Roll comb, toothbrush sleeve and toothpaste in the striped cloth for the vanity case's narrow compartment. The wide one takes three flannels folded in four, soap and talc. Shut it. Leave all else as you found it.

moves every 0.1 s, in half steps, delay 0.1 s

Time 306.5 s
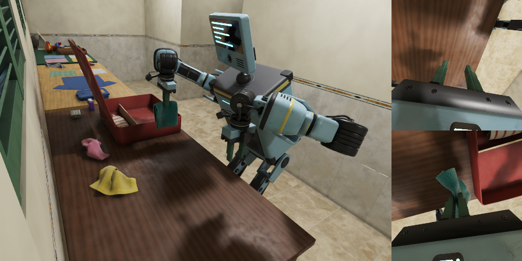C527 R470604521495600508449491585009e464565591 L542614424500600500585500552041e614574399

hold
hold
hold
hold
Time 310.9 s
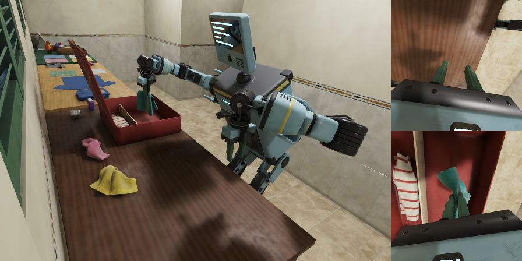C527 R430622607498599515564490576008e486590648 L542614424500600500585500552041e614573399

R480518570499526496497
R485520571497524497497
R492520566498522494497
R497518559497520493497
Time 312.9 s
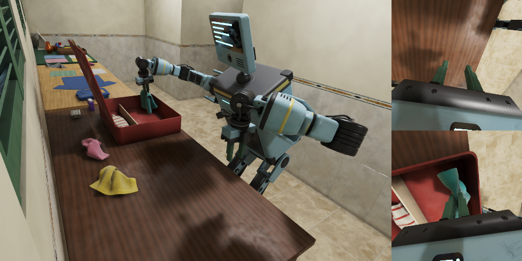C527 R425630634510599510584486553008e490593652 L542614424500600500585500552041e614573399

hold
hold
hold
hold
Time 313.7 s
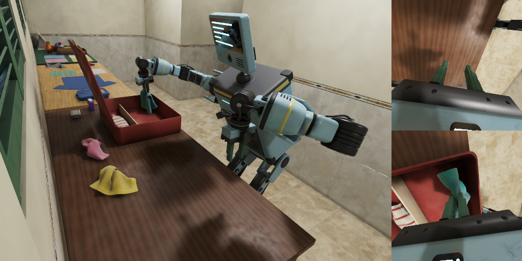C527 R425630634510599510584486552008e490593652 L542614424500600500585500552041e614573399

R509498505
R519498510
R523500515500502497500
R521504514501502494500
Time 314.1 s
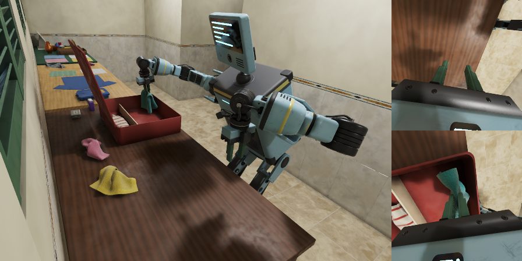C527 R427630635510599510584486552008e492594654 L542614424500600500585500552041e614573399

R504514502501500494497
R483522488501500494497
R471522480
R468518477502502496497
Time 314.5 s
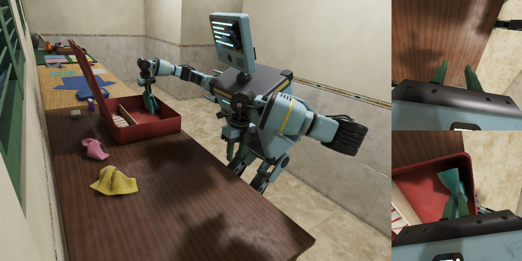C527 R428632636514598510583483552008e492594653 L542614424500600500585500552041e614573399

R470514478502500496497
R468516480502500496497
R469520481502502496497
R471524480502500496497
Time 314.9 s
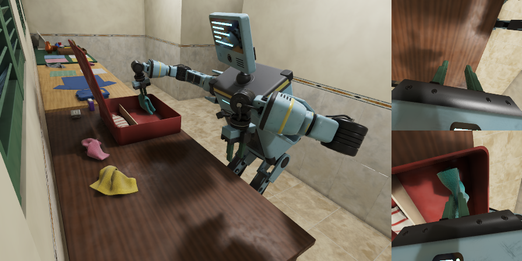C527 R421636631517598511583480552008e484593647 L542614424500600500585500552041e614573399

R475526482500500497497
R476528483502500499497
R477530485503500497497
R477532485503500497497
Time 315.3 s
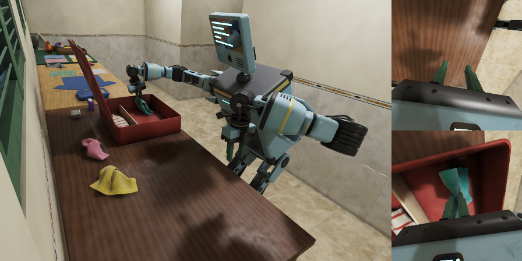C527 R415642627519597512582477552008e478593641 L542614424500600500585500552041e614573399

R479532486502502496497
R479532486
R480534485502500499497e478502469
R480532485
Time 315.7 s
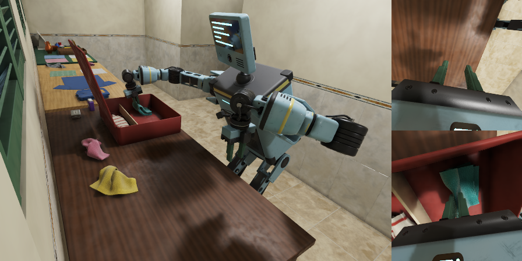C527 R410649624522597513582475551008e473594634 L542614424500600500585500552041e614573399

R481530487
R484528490
R488524492
R491518495
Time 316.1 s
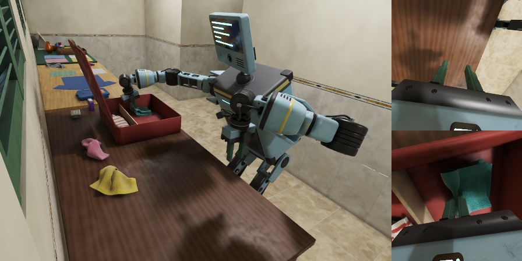C527 R406655622522597514582474551008e469595628 L542614424500600500585500552041e614573399

R495510497
hold
hold
hold
R500506500
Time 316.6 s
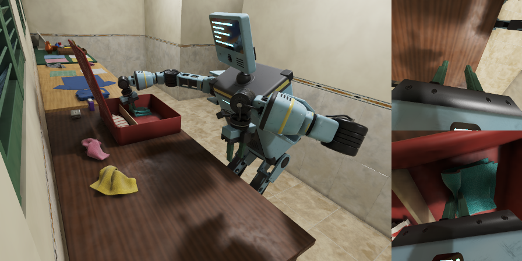C527 R405657621522597514582474551008e468596626 L542614424500600500585500552041e614573399

R500510500
R500510500
hold
hold
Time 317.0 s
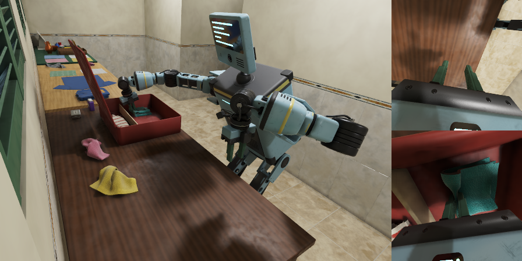C527 R404658621522597514582474551008e468597626 L542614424500600500585500552041e614573399

R501506502500500500534
hold
hold
hold
hold
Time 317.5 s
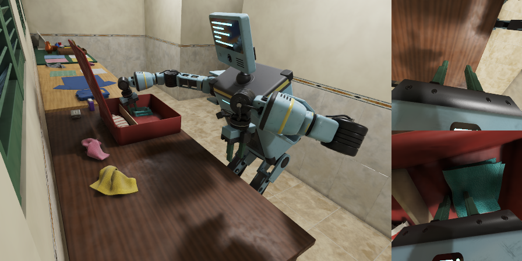C527 R405659621522597514582474551040e468597626 L542614424500600500585500552041e614573399

hold
hold
hold
R493482495498500501500
R488464492
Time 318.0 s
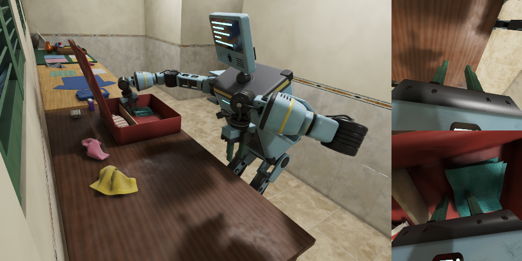C527 R405659621522597514582474551042e468597626 L542614424500600500585500552041e614573399

R492448491498498504500
R499438493499496508500
R508432491499494514500
R514434486499492514500
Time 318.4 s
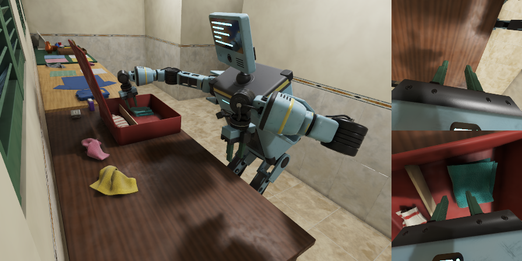C527 R403647619517598513582479553042e469593627 L542614424500600500585500552041e614573399

R522438482500490516500
R525442477500486516500e529482539 Le500500500
R529448472500478513500
R530454468499474511500
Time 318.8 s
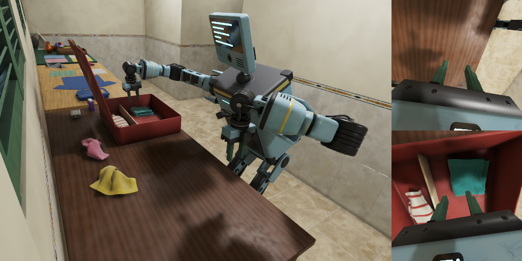C527 R408633614504599514578489561042e475590637 L542614424500600500585500552041e614573399

R530464468499474508500
R529472472498476507500
R522482477499480506500
R516488482500484503500
